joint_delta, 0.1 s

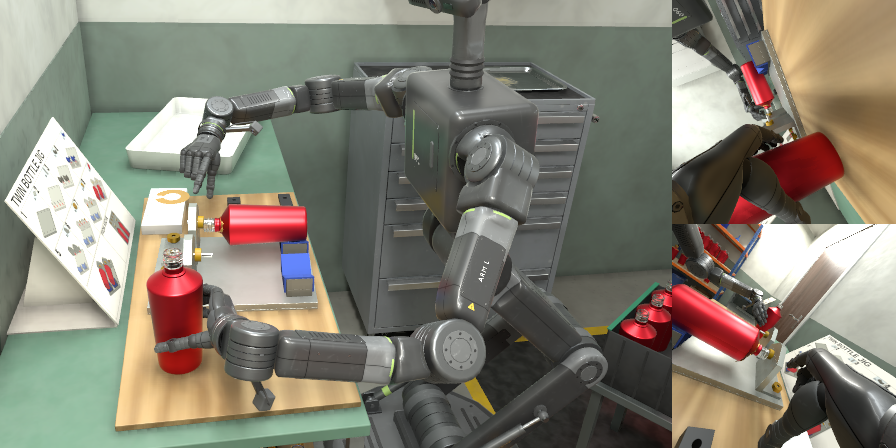R joints 64 60 -65 87 137 -50 -73, 524 -213 111, 17 47 -87, 28 82 50, 72, tips 15 -12 123, 15 106 124, 6 44 74, -10 40 66, -22 39 59. L joints 36 39 -12 75 110 -75 -150, 579 260 87, 80 -49 -34, 52 85 0, 96, tips 16 12 123, 21 -105 124, 4 -107 125, -13 -106 122, -28 -102 104. Torso joints 249. Base. Camera 554 1194 762, -21 -86 -46, -98 21 5

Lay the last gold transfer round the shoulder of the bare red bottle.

R500499500499500500500499t500500500i500500500m500500500r500500500l500500500 L520483488473489501491500t500499500i500500500m500500500r500501500l499497498 B500500500
